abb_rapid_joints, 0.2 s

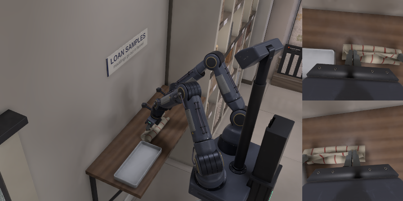R joints -10 41 -11 101 -34 20 26, 560 -185 80, 38 3 -93, 8 -100 0, 3. L joints -46 59 -26 90 -16 27 48, 547 -21 80, 38 3 -93, 8 -100 0, 3. Torso joints 521. Base. Camera -262 1201 1373, 44 -67 -60, -83 -56 2
T_ROB_R: MoveAbsJ [-10.3,41.2,-11.1,100.9,-34.4,19.5,25.6], vmax, fine, tool0;
T_ROB_R: g_MoveTo 2.5;
T_ROB_L: MoveAbsJ [-46.5,58.8,-26.5,89.7,-15.9,27.2,48.0], vmax, fine, tool0;
T_ROB_L: g_MoveTo 2.7;
Set_torso [521.1];
Set_base [0.0,0.0,0.0];

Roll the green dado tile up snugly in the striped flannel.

T_ROB_R: MoveAbsJ [-15.7,39.0,-18.3,110.6,-37.1,11.1,30.2], vmax, fine, tool0;
T_ROB_R: g_MoveTo 6.1;
T_ROB_L: MoveAbsJ [-53.4,58.5,-29.9,98.0,-16.1,21.8,53.0], vmax, fine, tool0;
T_ROB_L: g_MoveTo 5.7;
